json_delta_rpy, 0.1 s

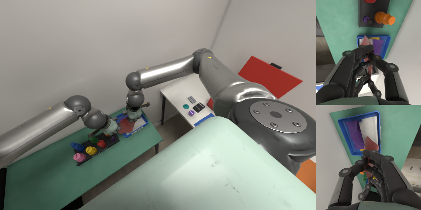R 485 -97 201, 26 14 -96, -97 3 -26, 0, tips 0 -8 146, 23 -4 144, 0 7 148, -23 -3 145. L 480 15 198, 25 -13 -96, 97 4 25, 0, tips 0 8 145, 23 3 145, 0 -8 149, -23 4 145. Base. Camera 117 -42 810, 48 -32 -82, -55 -83 0

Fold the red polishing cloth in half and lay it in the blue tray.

{"right": {"position": {"x": 0.0, "y": -0.4, "z": 0.0}}, "left": {"position": {"x": 0.0, "y": -0.4, "z": 0.0}}, "base": {"forward": 7.6, "left": -15.4, "turn_left": 0.0}}
